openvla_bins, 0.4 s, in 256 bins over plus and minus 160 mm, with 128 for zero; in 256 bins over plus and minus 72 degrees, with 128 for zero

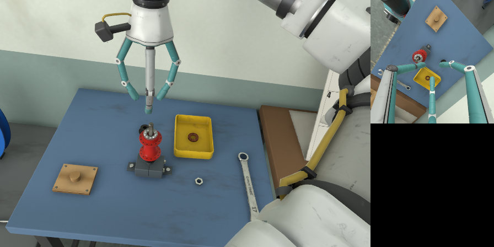R -77 -49 562, -11 70 71, -13 -72 68, 43, tips 0 -28 199, 24 14 199, -24 14 199. Camera 554, 11 -69 -71

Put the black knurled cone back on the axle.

114 145 195 130 118 117 63 128 128 128 128 128 128 128 128 128
